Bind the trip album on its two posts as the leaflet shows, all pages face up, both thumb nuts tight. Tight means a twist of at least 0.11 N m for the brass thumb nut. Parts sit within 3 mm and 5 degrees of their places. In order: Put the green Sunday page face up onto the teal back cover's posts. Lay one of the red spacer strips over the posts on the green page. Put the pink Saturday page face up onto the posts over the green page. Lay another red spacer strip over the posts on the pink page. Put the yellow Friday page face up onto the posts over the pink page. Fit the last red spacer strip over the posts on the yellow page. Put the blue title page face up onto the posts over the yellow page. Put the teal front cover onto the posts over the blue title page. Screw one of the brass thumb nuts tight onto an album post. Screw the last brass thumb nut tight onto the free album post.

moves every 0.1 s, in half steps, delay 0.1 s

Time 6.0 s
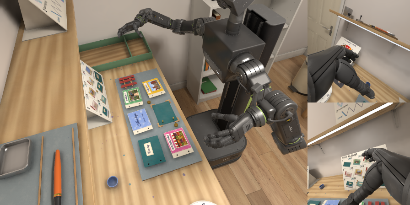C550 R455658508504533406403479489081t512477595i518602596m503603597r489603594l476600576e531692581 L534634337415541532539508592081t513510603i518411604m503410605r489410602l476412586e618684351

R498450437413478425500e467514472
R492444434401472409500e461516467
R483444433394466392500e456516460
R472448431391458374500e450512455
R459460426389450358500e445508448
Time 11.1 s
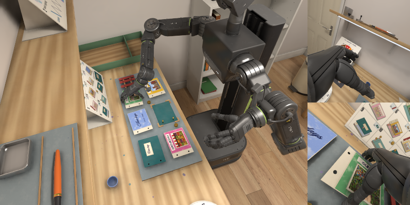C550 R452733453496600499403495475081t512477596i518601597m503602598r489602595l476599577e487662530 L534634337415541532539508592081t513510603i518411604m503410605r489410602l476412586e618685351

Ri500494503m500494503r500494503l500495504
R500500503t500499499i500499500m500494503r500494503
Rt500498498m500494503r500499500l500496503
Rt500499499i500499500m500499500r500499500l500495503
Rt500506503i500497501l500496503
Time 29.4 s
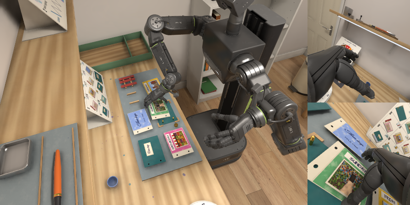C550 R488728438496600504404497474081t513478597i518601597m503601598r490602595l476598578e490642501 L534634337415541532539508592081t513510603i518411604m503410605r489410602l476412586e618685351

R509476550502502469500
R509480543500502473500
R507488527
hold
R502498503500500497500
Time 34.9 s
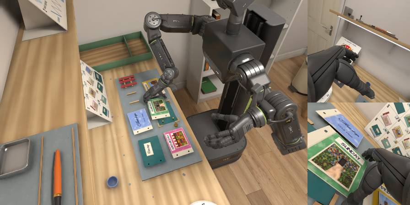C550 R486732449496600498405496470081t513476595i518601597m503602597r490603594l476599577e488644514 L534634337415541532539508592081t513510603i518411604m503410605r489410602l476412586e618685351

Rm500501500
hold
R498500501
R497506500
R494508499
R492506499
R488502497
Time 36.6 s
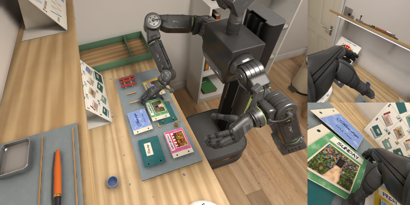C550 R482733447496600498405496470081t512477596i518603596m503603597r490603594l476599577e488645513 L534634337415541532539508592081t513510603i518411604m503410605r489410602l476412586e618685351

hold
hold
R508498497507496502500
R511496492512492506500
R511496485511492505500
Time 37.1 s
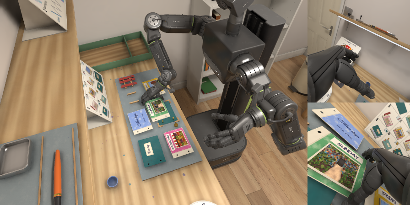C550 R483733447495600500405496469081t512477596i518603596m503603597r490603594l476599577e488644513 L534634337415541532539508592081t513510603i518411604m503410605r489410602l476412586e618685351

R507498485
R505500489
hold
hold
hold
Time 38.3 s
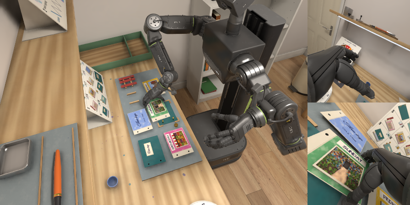C550 R484732444494600504406495466081t513480598i518598600m503597601r490598598l476593582e489644508 L535634337415541532539508592081t513510603i518411604m503410605r489410602l476412586e618685351

Rt500505502i500493503m500501499r500494503
Rm500500499r500496502
hold
Ri500495502
Rr500496501
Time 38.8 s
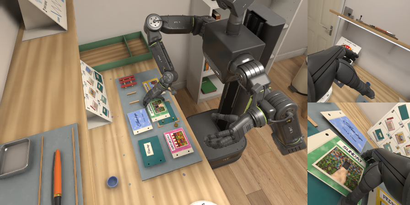C550 R484732444493600504406495466081t513481598i518596601m503597601r490595600l476589585e489644508 L535634337415541532539508592081t513510603i518411604m503410605r489410602l476412586e618685351

Rt499503501i500494503
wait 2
R501496502504500502500
R501490502510500503500
R502482499516500505500
R503478498519500506500
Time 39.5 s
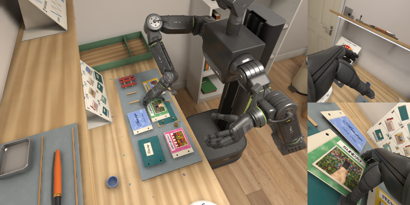C550 R484732444493600505406495466081t513481599i518596601m503597601r489595600l476589585e489643507 L534634337415541532539508592081t513510603i518411604m503410605r489410602l476412586e618685351

R503482498515500507500t499503502i500493503m500497502r500499500l500498501
Rt500505502
Ri500497501m500497502r500501500l500498501
Rt501505501i500497501m500497501r500501500l500498501
Rt500502502m500496502r500497502l500499501
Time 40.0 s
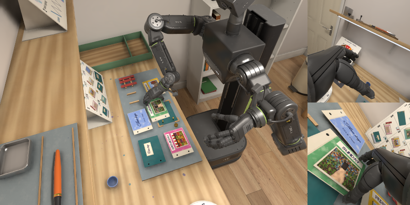C550 R484729444489598515406495465081t512487601i518588605m503594603r490592601l476587586e490640503 L535634337415541532539508592081t513510603i518411604m503410605r489410602l476412586e618685351

Ri500494501m500496502r500496501
Rt500501501i500494500m500496501r500495501
Rt500505502i500495500m500496501r500495500l500498501
Rt501500500i500504499m500501500r500503500l500503498
R501496502t500493497i500518494m500508497r500510497l500506496
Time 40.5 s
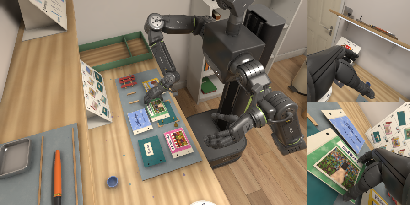C550 R484729444489598515406495465081t512489603i518581605m503588605r490587602l476585587e490640503 L535634337415541532539508592081t513510603i518411604m503410605r489410602l476412586e618685351

R501494502t500487493i500526488m500514493r500514493l500511492
Rt499489494i500516492
Rt497494496i500505497r500506496l500507494
R499504506489500495500t500498498r500503498
R499512508477500492500
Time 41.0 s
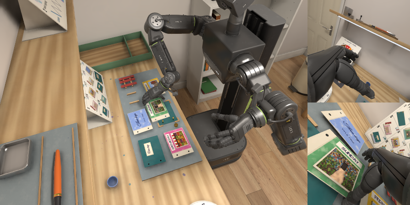C550 R484728444489598515406495465081t512478597i518603596m503601599r490601595l476596579e490640503 L534634337415541532539508592081t513510603i518411604m503410605r489410602l476412586e618685351

R499512508477500492500i500499500l500501499
R500508507
hold
hold
hold
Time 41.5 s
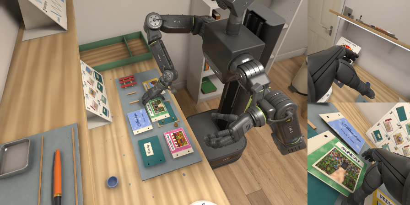C550 R484730445493600504406495466081t513478596i518601597m503602598r490602595l476598577e489643509 L534634337415541532539508592081t513510603i518411604m503410605r489410602l476412586e618685351

hold
R498502501502500496500
R497506500504502495500
R497510500505502496500
R498510501
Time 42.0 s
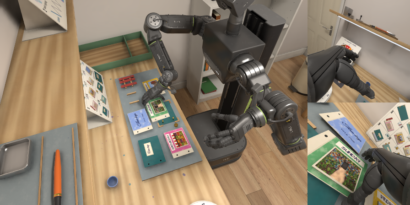C550 R484731445494600505406496466081t513477596i518601597m503602598r490602595l476599577e489643509 L534634337415541532539508592081t513510603i518411604m503410605r489410602l476412586e618685351

hold
hold
R501500502
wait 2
Rt500505503i500495503m500495503r500496503l500497503
hold
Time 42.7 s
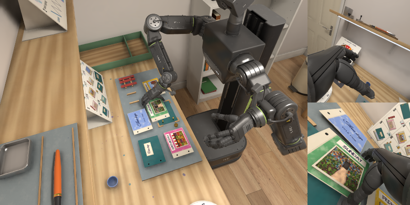C550 R483732444495600506406498467081t513477596i518601597m503602598r490602595l476599577e489644508 L534634337415541532539508592081t513510603i518411604m503410605r489410602l476412586e618685351

Ri500495503m500495503r500495503l500496503
Rt500501501i500500501m500495503r500495503l500496504
Rt500498499m500499501r500495503l500495504
Rt500502501i500498501r500497502
Rt500506502i500497501m500500499r500499500
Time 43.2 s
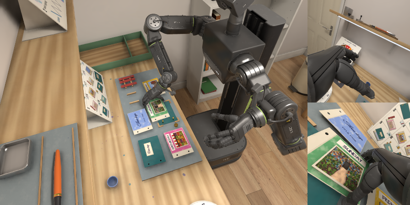C550 R483732444495600506406498467081t513480598i518598600m503596602r490596599l476593582e489644508 L534634337415541532539508592081t513510603i518411604m503410605r489410602l476412586e618685351

Rt500506502i500495501m500497500r500498501l500498501
Rt500506502i500495502m500497501l500497502
Rm500496502r500497501
Rr500496501
Rt498504501m500497501
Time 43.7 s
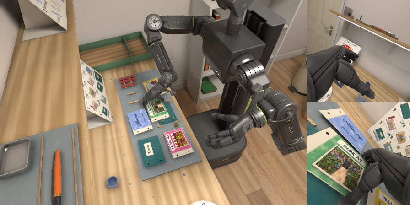C550 R484732444495600506406498467081t514482599i518597600m503596602r489596599l476589585e489644508 L534634337415541532539508592081t513510603i518411604m503410605r489410602l476412586e618685351

hold
Rr501498501
hold
R501498502
R501496502
hold
Rt498503501i500495502r500496501
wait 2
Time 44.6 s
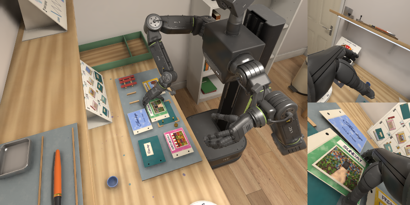C550 R483732444495600506406498467081t513482599i518597600m503596602r490596599l476588586e489644508 L534634337415541532539508592081t513510603i518411604m503410605r489410602l476412586e618685351

R501494502503500500500
R501492502506500501500r500498501
R501492502
R501494502504500502500
hold
hold
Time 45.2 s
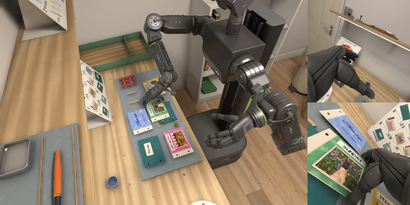C550 R484731444495599509406498467081t513482599i518596600m503595602r489596599l476588586e489643507 L535634337415541532539508592081t513510603i518411604m503410605r489410602l476412586e618685351

hold
R502496503
R502494503
R501490502t499503501m500498500r500496501e501488502
R501488502e503488498
hold
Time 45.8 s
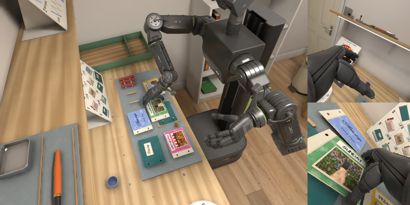C550 R484730444494599510406498467081t512482599i518596600m503595602r489596599l476588586e489642507 L534634337415541532539508592081t513510603i518411604m503410605r489410602l476412586e618685351

hold
Rr500498501
hold
hold
R498498514
R493498528
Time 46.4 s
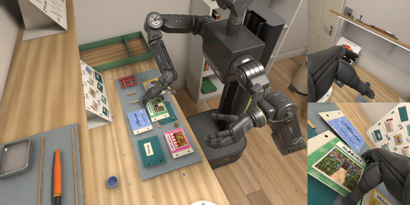C550 R484729444494599510406498467081t513482599i518596600m503595602r489596599l476588586e489641507 L534634337415541532539508592081t513510603i518411604m503410605r489410602l476412586e618685351

R488498541
R487500549
R486500552e497494547
R484500553e498492548
R484498553e501490546
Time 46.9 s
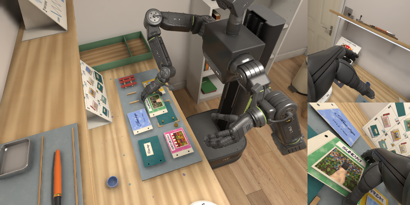C550 R481729453494599509406498466081t513482599i518596600m503595602r489596599l476588586e489640514 L534634337415541532539508592081t513510603i518411604m503410605r489410602l476412586e618685351

R486498552e501492549
R489500545e501500546
R490498537e501508542
R493502525e499514533
R497502512e496518522
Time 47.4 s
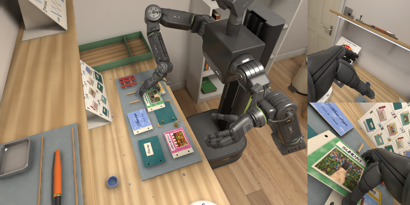C550 R478729463494599509406498467081t513482599i518596600m503595602r489596599l476588586e489639525 L534634337415541532539508592081t513510603i518411604m503410605r489410602l476412586e618685351

hold
hold
R501500502
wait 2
Rt500502501i500498501m500499500r500498501
Rt499500500i500499500m500500501r500500501
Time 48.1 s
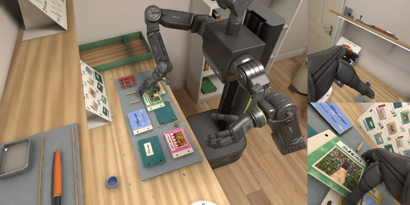C550 R477729463494599510406498467081t513481599i518596600m503596602r489596599l476588586e488642527 L534634337415541532539508592081t513510603i518411604m503410605r489410602l476412586e618685351

Rt500499499i500501499m500501499r500501499l500501499
Rt498498499i500502499m500502499r500502498l500502499
Rt498498499i500503499m500503498r500503498l500503498
Rt500497498i500503498m500503498r500503498l500503498
Rt500496497i500503497m500505496r500505497l501505496
Rt501498498r500504497l499509492
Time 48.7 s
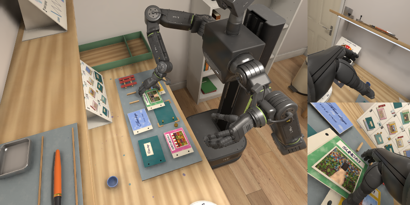C550 R477729463494599510406498467081t511478597i518600598m503599600r489599597l477590584e488642527 L534634337415541532539508592081t513510603i518411604m503410605r489410602l476412586e618685351

Rt501499499l499509493
hold
R501494502i500501500
R501488502
R506484488496500498500l500501499
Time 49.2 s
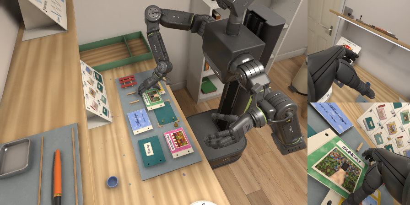C550 R477729463494599510406498467081t513476595i518602596m503603597r489603594l476599577e488642527 L534634337415541532539508592081t513510603i518411604m503410605r489410602l476412586e618685351

R515486462490500497500
R524490438486500495500
R527492426484502495500e495510452
R526494437486502495500e497508455
R517494463
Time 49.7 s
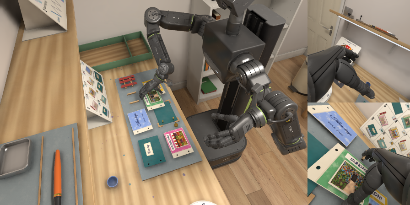C550 R481727453497600502405498467081t513476595i518602596m503603597r489603594l476600576e488642523 L534634337415541532539508592081t513510603i518411604m503410605r489410602l476412586e618685351

R508496487496500498500
R502498499
hold
hold
R501510504502498506500
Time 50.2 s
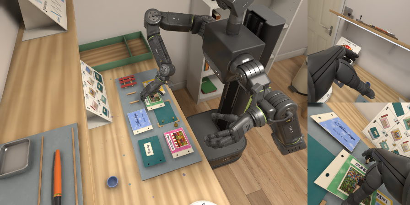C550 R482726449499600500405499468081t513476595i518602596m503603597r489603594l476600576e488643519 L534634337415541532539508592081t513510603i518411604m503410605r489410602l476412586e618685351

R502520506503498510500
R503524508504498509500
R502522506
R501518502
R501514502
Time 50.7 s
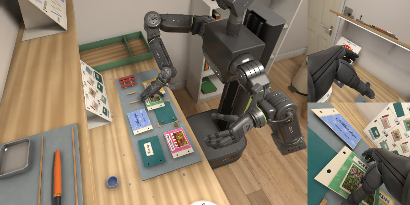C550 R482730450494600502406495466081t513476595i518602596m503603597r489603594l476600576e487645518 L534634337415541532539508592081t513510603i518411604m503410605r489410602l476412586e618685351

R501510502
hold
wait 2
Rt500502502i500497502m500498502r500497502l500497503
Rt500505504i500494504m500495504r500495503l500495504
Rt500505503r500495503l500495504
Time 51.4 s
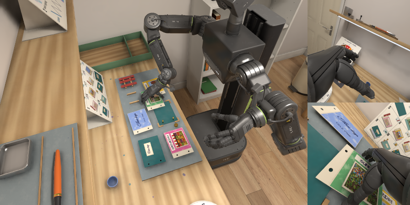C550 R482732450494600502406495466081t513476596i518602597m503602597r489603595l476599577e487647517 L534634337415541532539508592081t513510603i518411604m503410605r489410602l476412586e618685351

Ri500494504m500494504r500495503l500495504
Rt500501500m500494503r500496503l500495504
Rt500497498i500499500m500494503r500496503l500495504
Rm500494503r500495503l500495503
Rt500504502i500495502m500500499r500493503l500496503
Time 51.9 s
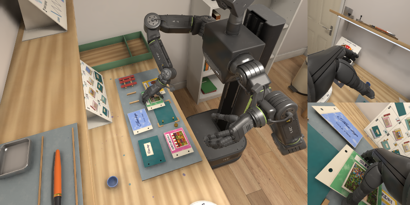C550 R482732450494600502406495466081t513479597i518596601m503594603r489596599l476591584e487647517 L534634337415541532539508592081t513510603i518411604m503410605r489410602l476412586e618685351

Rt500509504i500493503m500501499
Rr500499500
Ri500495502m500499500
Rt498505502r501499500
hold
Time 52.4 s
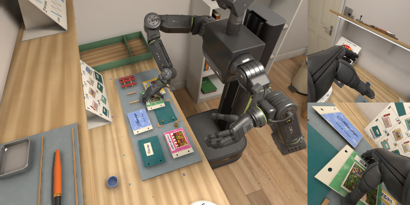C550 R482732450494600502406495466081t514481599i518595601m503594603r489594600l476587586e487647517 L535634337415541532539508592081t513510603i518411604m503410605r489410602l476412586e618685351

hold
R501496502
R501494502
R500488503
R501484502
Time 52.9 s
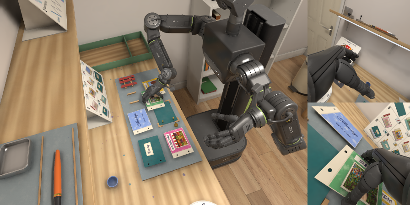C550 R482732450494600502406495467081t513481599i518595601m503594603r490595600l476587586e487647517 L534634337415541532539508592081t513510603i518411604m503410605r489410602l476412586e618685351

R502486503
hold
Rt498504501i500493503m500498501
R501498502
hold
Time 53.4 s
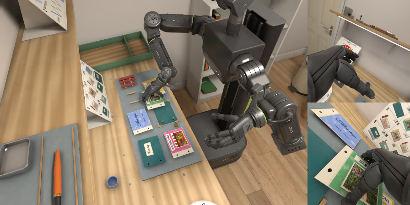C550 R482730450494600502406495467081t513481599i518595601m503594603r490595600l476587586e487645518 L535634337415541532539508592081t513510603i518411604m503410605r489410602l476412586e618685351

hold
R501496502t499503501i500495502r500498501
Rt499502501
R501494502t499502500m501498500e502490496
R501494502
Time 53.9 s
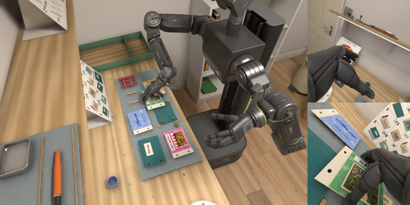C550 R482729450494600502406495467081t512480599i518595601m503594603r490595600l476587586e487645518 L534634337415541532539508592081t513510603i518411604m503410605r489410602l476412586e618685351

R501494502i499496502m500499500
Rt498501500r500497501
hold
hold
R501496502497500500500
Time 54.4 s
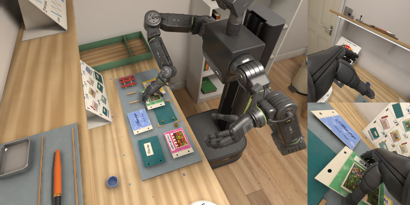C550 R482729450494600502406495466081t513481598i518596601m503595603r489595600l476587586e488644517 L534634337415541532539508592081t513510603i518411604m503410605r489410602l476412586e618685351

R504494499493500498500
R506492498491502494500
R508490497487502492500
R506490495487502492500
R506490495487502492500
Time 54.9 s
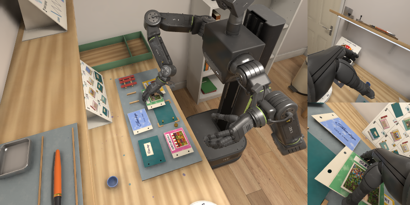C550 R483728449496600498406495467081t512481598i518595601m503595603r489595600l476587586e488644520 L534634337415541532539508592081t513510603i518411604m503410605r489410602l476412586e618685351

R506490498490500493500
R504492499491500494500t500501500i500496501r500498501
R503494500
hold
Rt498501501r500497501
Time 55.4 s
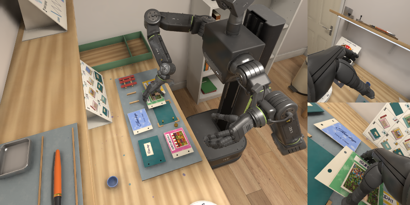C550 R484726448501599490405498468081t513481598i518595601m503595603r489595600l476587586e488645523 L534634337415541532539508592081t513510603i518411604m503410605r489410602l476412586e618685351

hold
hold
R512496486
R526494468503500500500t500503501
R538492450e502496432
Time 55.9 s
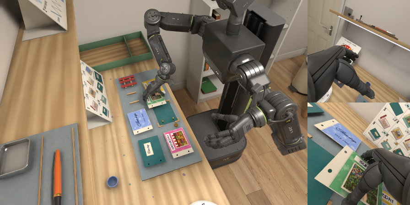C550 R484726448501599490405498468081t512480598i518595601m503594603r489594600l476587586e488645523 L534634337415541532539508592081t513510603i518411604m503410605r489410602l476412586e618685351

R545492440506500501500e506494416
R549494435506500501500e508498415
R549496435e512506415
R543500444503500500500
R535500457503500500500
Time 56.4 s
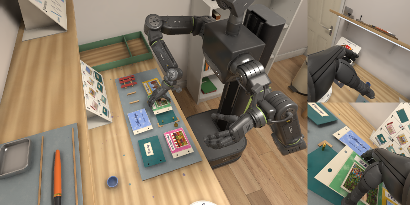C550 R494725434501600493405499468081t513480598i518595601m503594603r489594600l476587586e489645506 L535634337415541532539508592081t513510603i518411604m503410605r489410602l476412586e618685351

R521500475
hold
Rt498502501i501496502
hold
hold
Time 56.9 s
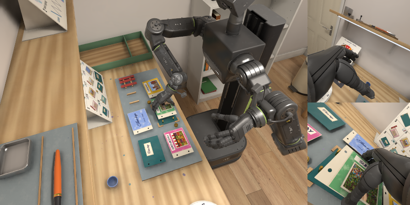C550 R498725428501600495405499468081t513480598i518595601m503594603r489594600l476587586e490646499 L534634337415541532539508592081t513510603i518411604m503410605r489410602l476412586e618685351

hold
R504502495
R505504486
R506506481497502500500
R506506481t500502500i499497501r501498500
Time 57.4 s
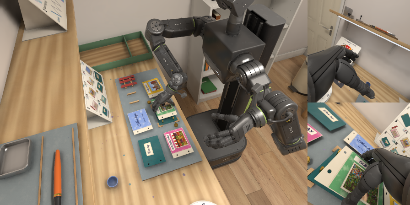C550 R498725427501600495405499468081t512480598i519595602m503594603r489594600l476587586e490646498 L534634337415541532539508592081t513510603i518411604m503410605r489410602l476412586e618685351

R505506486
R504506495r500499500
Rr500499500
R501504502
R501504502
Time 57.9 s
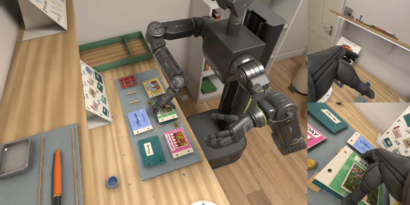C550 R499727424501600494405499469081t513480598i518595601m503594603r489595600l476587586e491648495 L534634337415541532539508592081t513510603i518411604m503410605r489410602l476412586e618685351

Rr501500500
hold
R501500504
hold
hold
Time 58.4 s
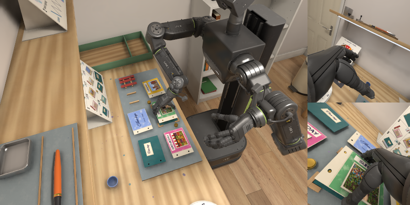C550 R499727424501600494405499469081t513481598i518595601m503594603r490595599l476587586e491649495 L534634337415541532539508592081t513510603i518411604m503410605r489410602l476412586e618685351

hold
Rr499499501
R501500502
R503506500
R504510502r500497501
